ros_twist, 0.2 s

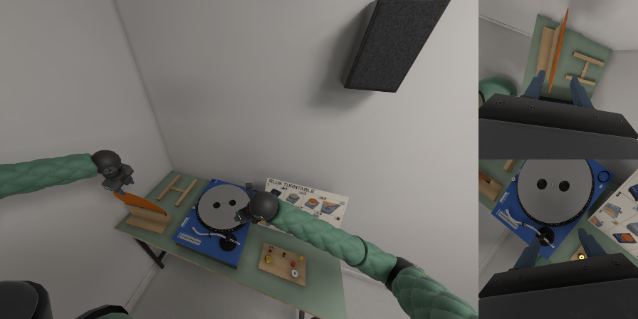R 526 55 316, 36 30 -88, 64 -77 0, 75. L 549 610 358, 22 24 -95, 97 -9 21, 50. Base. Head 9 39. Camera 145 20 924, 77 12 -63, 16 -99 0

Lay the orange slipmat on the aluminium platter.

right_twist: {linear: {x: 0.000, y: 0.000, z: 0.000}, angular: {x: 0.00, y: 0.00, z: 0.00}}
right_gripper: {position: 0.075}
left_twist: {linear: {x: 0.001, y: -0.002, z: -0.012}, angular: {x: 0.00, y: 0.00, z: 0.00}}
left_gripper: {position: 0.050}
cmd_vel: {linear: {x: 0.000, y: 0.000}, angular: {z: 0.00}}
head: {pan: 0.00, tilt: 0.00}
